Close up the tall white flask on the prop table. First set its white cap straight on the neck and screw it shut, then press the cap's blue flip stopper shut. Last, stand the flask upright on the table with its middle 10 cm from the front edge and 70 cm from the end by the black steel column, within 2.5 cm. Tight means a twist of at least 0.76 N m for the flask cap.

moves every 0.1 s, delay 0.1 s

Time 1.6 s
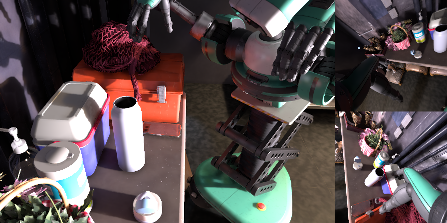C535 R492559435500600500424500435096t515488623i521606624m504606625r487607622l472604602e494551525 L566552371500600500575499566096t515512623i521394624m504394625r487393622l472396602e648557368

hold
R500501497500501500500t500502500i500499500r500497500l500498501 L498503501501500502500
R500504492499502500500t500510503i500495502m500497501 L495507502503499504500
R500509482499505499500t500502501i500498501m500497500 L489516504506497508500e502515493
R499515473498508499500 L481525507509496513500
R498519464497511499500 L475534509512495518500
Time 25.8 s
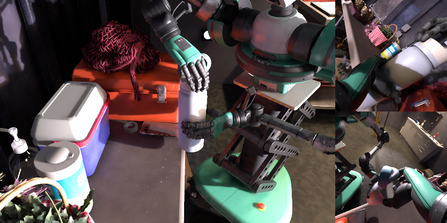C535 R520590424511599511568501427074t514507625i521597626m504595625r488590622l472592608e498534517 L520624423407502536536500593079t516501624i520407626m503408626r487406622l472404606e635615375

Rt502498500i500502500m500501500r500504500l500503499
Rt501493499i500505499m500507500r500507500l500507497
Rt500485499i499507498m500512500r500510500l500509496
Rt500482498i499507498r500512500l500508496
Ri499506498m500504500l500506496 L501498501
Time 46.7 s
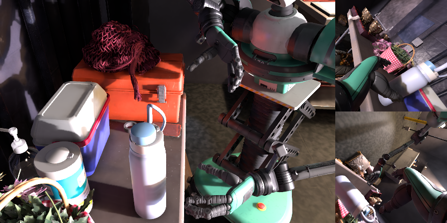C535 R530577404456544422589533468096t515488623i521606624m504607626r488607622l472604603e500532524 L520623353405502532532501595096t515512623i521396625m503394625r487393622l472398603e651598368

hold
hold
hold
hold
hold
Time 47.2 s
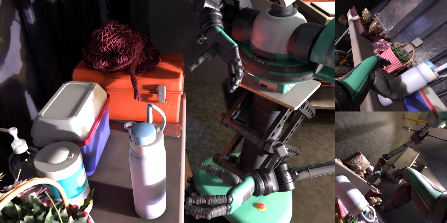C535 R531577404456544422589533468096t515488623i521606624m504607626r488607622l472604603e500532524 L520623353405502532532501595096t515512623i521396625m503394625r487393622l472397603e651598368

hold
hold
hold
hold
hold
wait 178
done
